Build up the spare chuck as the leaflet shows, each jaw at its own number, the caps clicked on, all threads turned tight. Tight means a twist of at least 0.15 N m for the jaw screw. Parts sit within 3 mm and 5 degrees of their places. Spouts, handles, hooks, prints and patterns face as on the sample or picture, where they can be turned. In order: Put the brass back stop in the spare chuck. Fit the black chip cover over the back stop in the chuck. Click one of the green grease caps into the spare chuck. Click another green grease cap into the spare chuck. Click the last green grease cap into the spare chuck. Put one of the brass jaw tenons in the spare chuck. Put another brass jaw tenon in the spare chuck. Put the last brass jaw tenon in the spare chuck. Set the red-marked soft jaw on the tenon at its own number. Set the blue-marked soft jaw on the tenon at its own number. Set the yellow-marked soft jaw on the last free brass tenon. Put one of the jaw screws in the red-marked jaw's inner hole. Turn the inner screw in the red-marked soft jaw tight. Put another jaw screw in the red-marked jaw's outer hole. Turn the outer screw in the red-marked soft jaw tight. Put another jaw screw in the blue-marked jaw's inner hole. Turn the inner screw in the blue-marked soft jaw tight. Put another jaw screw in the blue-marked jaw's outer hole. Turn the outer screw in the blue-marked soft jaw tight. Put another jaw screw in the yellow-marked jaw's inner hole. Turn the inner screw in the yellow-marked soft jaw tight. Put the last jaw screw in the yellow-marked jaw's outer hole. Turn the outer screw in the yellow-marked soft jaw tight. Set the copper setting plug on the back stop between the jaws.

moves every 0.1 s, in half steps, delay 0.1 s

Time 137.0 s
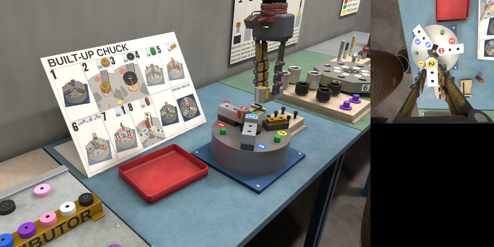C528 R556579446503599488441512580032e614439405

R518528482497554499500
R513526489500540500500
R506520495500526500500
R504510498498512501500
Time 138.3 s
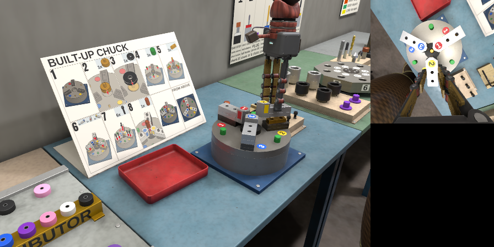C528 R559588443498599485476514596032e613441406

R504504500
R501500497
R497496495
R497496490503500501500
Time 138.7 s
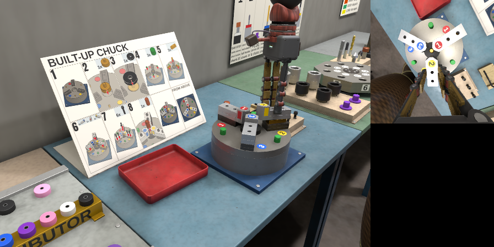C528 R559590443499599485476514596032e612442407

R500498491509500500500
R498500492513500500500
R498502492518500500500
R501504493516500501500
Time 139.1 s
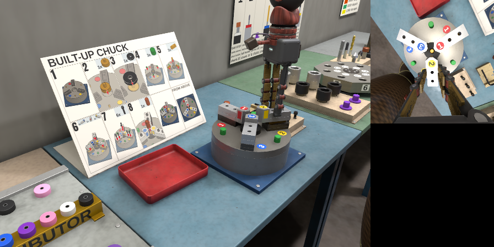C528 R559591441500600493476507597032e612441405

R503506496510500502500
R502506499504500503500
R502508499
R502506499501500502500
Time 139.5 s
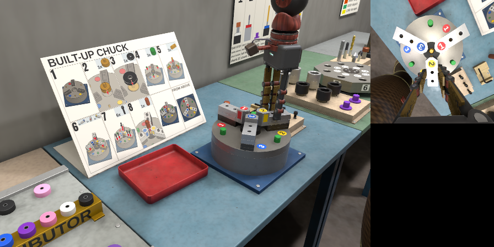C528 R559593441500600500476500597032e612441403

R502506499
hold
hold
R502500499
R502500499500500500510
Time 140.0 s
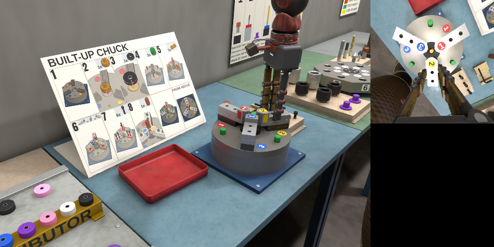C528 R559593441500600500476500597032e611442403

R502498499
hold
hold
hold
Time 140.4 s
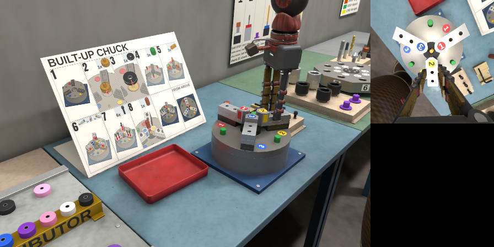C528 R559593441500600500476500597032e611441403

hold
hold
R504492498
R504488498
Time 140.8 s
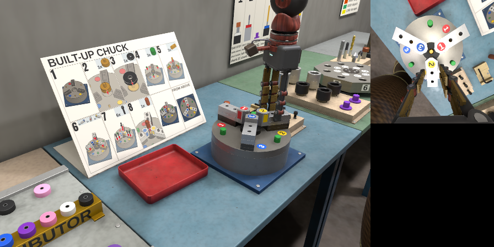C528 R559593441500600500476500597042e611441403

R502480499
R505472502500498500482
R513464518500492500500
R525462537500480500500
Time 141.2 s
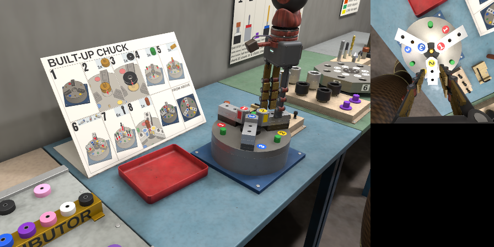C528 R559590441500600500476500597042e613440401

R536468556501464502500
R544482568500448500500
R549500574500436500500
R547516575502430499500
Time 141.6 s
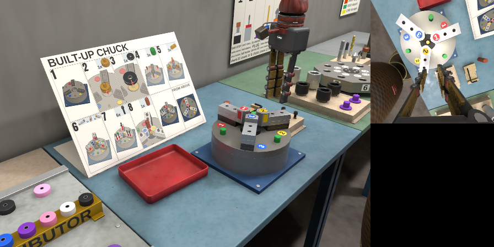C528 R565584451500600500454500589027e618438403

R544538568502426499500
R538556555502428499500
R528568540502434499500e472536562
R518570524503444501500e471538556
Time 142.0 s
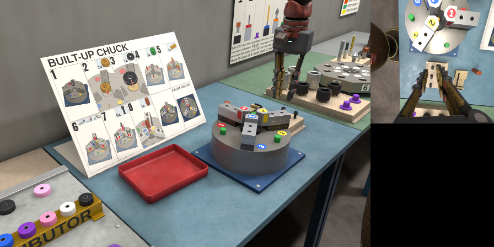C528 R573591465500600499417500556024e617442413

R510560511503460501500e473534544
R506548504502476499500e477530531
R503526501e485520519
R504512498e490512511
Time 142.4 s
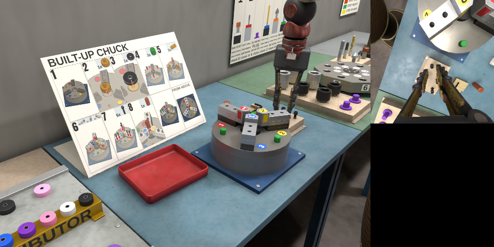C528 R575604469500600500404500530024e613449422

Re495506507
R502498499501498502500
R502498499
R502498499500500500500
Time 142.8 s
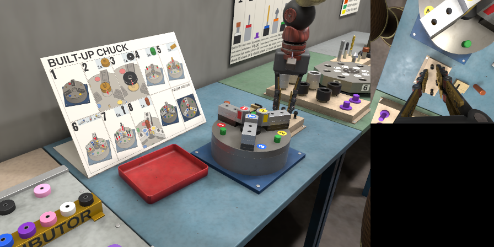C528 R575606469500600500404500528024e612450422

hold
hold
R502500499
R504506498
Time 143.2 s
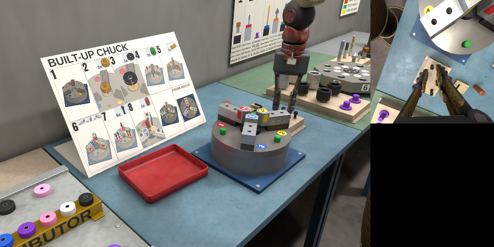C528 R575606469500600500404500528024e612450422

R504518498
R504528500
R504524500
R502514499
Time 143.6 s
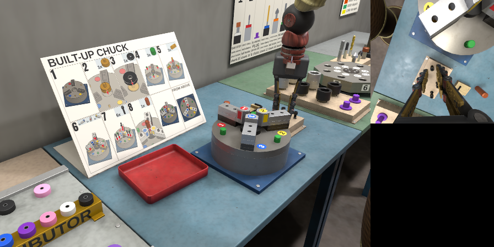C528 R576610469500600500404500528024e610452424

hold
hold
hold
R503496501500500500476
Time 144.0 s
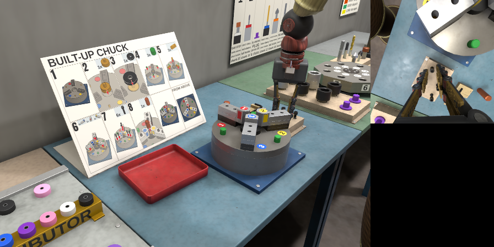C528 R576612469500600500404500528024e609453425

R503498501
hold
hold
hold
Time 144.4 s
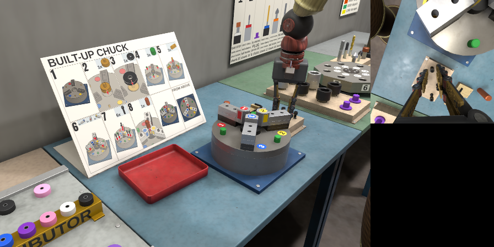C528 R576612469500600500404500528023e609453426

hold
hold
hold
hold
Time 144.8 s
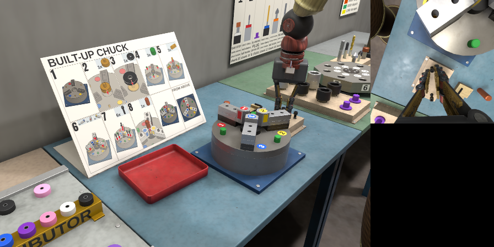C528 R576612469500600500404500528012e609453426

hold
hold
hold
R502492499
R502488499
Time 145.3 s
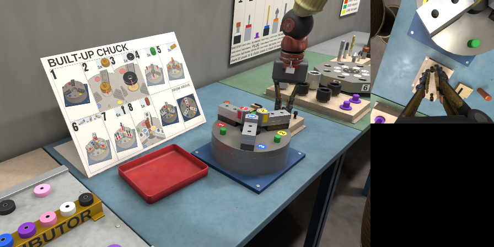C528 R576612469500600500404500528012e609453426

R502476499
R504464498
R499442498501494502500
R493426495500488500500
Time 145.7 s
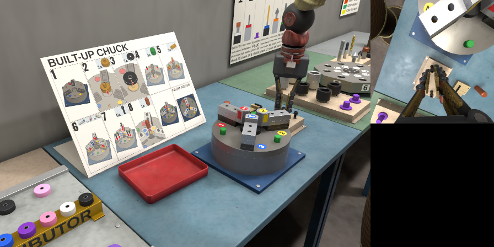C528 R576607469500600500404500528012e611451423

R476412487500474500500
R459408480500458500500
R442412472498446501500
R429420468497438499500
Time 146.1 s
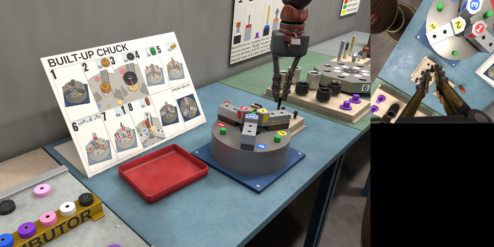C528 R569590466500600501400500506012e616443414

R418432464497434499500
R412442460498432501500
R410454457499436503500
R410466457499440503500
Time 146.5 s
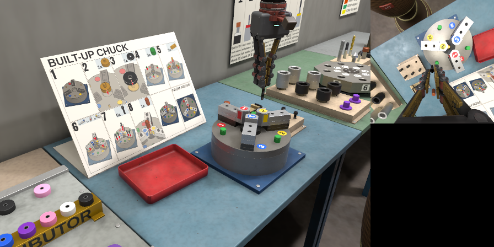C528 R553577458500600500408500462012e614439407

R416484459500448500500
R424502463498458501500
R448518476498472501500
R473524486499484503500
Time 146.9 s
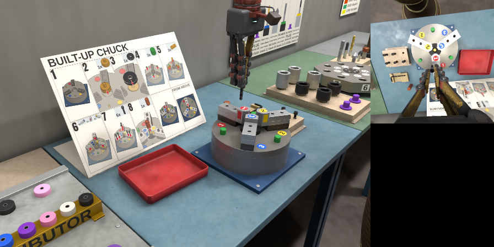C528 R536575450501600500426501433012e606441404

R493518495
R501508497
R504502500
hold
